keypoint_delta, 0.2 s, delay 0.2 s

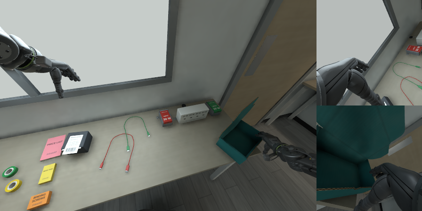R 569 611 317, 23 95 23, 6 -25 97, 81, tips 13 -10 103, 18 89 104, 3 90 105, -11 90 102, -24 88 86. L -312 242 342, 0 100 0, -3 0 -100, 81, tips 13 10 103, 18 -89 104, 3 -90 105, -11 -90 102, -24 -88 86. Base. Head 2 44. Camera 714, 0 70 71, 100 0 0

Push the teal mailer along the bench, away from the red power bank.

R475490477496497485448517486t500500500i500500500r500500500l500500500 L500500499500500500500499500
